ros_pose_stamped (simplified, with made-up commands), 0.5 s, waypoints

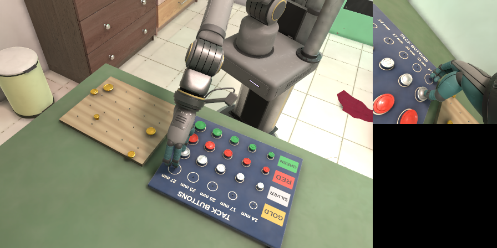R 611 218 37, 4 2 -100, 93 36 4, 33, tips 12 17 104, 20 62 106, 5 62 106. Base. Camera 863 470 553, -48 -45 -75, -74 66 7
pose: {position: {x: 0.6111, y: 0.2179, z: 0.0372}, orientation: {x: 0.565, y: 0.825, z: 0.017, w: 0.011}}
gripper: {position: 0.0325}
thumb: {thumb_x: 0.0120, thumb_y: 0.0167, thumb_z: 0.1041}
index: {index_x: 0.0205, index_y: 0.0619, index_z: 0.1057}
middle: {middle_x: 0.0054, middle_y: 0.0617, middle_z: 0.1059}
base: {forward: 0.0000, left: 0.0000, turn_left: 0.000}

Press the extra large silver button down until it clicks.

pose: {position: {x: 0.6112, y: 0.2169, z: 0.0252}, orientation: {x: 0.565, y: 0.825, z: 0.015, w: 0.011}}
gripper: {position: 0.0319}
thumb: {thumb_x: 0.0136, thumb_y: 0.0173, thumb_z: 0.1046}
index: {index_x: 0.0205, index_y: 0.0624, index_z: 0.1057}
middle: {middle_x: 0.0054, middle_y: 0.0617, middle_z: 0.1049}
base: {forward: -0.0002, left: 0.0001, turn_left: 0.000}
